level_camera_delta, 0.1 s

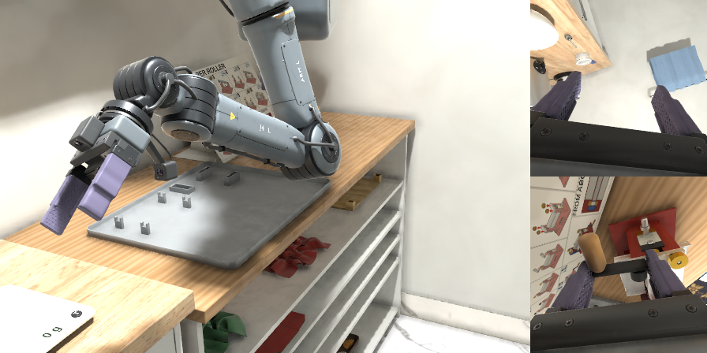R 15 462 2073, 2 98 -18, 99 0 11, 69. L -236 292 670, -33 54 -77, 67 -44 -60, 94. Base. Camera 1499, -1 35 94, 100 4 0

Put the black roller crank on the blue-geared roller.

R512529540501495500490 L500500500 B500500500
